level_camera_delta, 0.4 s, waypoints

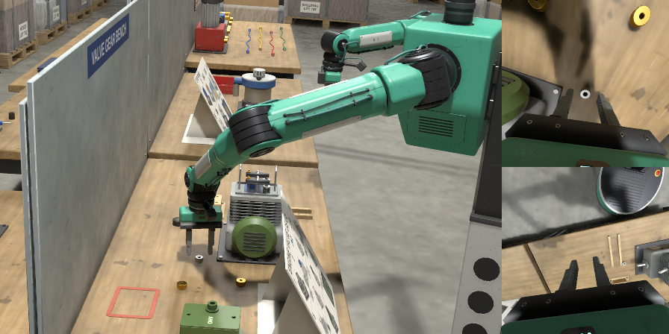R 289 609 2323, 0 100 -1, -5 -1 -100, 28. L -87 894 1815, 1 100 1, -99 1 -16, 45. Base. Camera 933, 2 34 94, 100 -6 0

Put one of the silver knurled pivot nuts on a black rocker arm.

R500500500 L500518503500500500500
